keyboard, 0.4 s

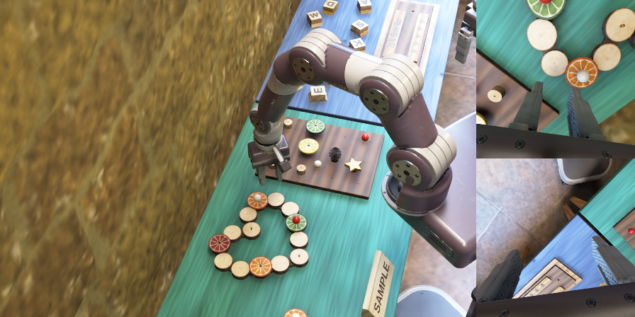R 526 1097 1294, 0 100 0, -83 0 -56, 94. L -7 1295 1067, 0 100 0, -97 0 -24, 35. Base. Camera 1376, -5 75 66, 100 7 0

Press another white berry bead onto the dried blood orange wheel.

L> d58 f1 w38 e15
